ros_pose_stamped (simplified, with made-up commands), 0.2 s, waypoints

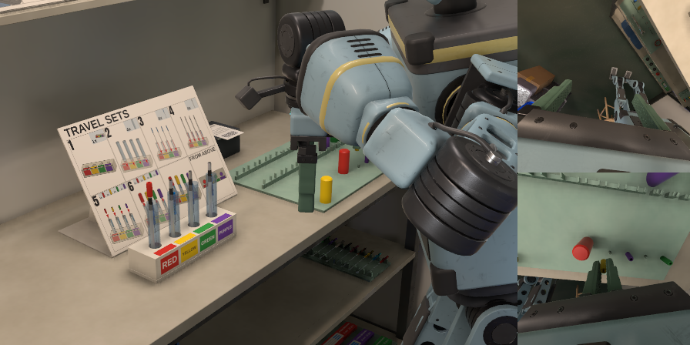R 125 -618 85, -1 0 -100, -24 -97 0, 11. L 280 324 381, 0 0 -100, 0 -100 0, 110. Base. Camera 298 1267 807, 5 -92 -40, -100 -5 1
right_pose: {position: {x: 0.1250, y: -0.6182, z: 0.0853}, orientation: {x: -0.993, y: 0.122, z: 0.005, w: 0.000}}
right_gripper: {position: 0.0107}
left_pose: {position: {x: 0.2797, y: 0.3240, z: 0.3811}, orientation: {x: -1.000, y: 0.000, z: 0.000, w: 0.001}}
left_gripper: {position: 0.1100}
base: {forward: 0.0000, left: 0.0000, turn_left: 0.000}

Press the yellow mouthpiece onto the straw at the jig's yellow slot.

right_pose: {position: {x: 0.1506, y: -0.5833, z: 0.1224}, orientation: {x: -0.993, y: 0.121, z: 0.002, w: 0.002}}
right_gripper: {position: 0.0000}
left_pose: {position: {x: 0.2796, y: 0.3240, z: 0.3807}, orientation: {x: -1.000, y: 0.000, z: 0.000, w: 0.000}}
base: {forward: -0.0006, left: -0.0005, turn_left: 0.000}
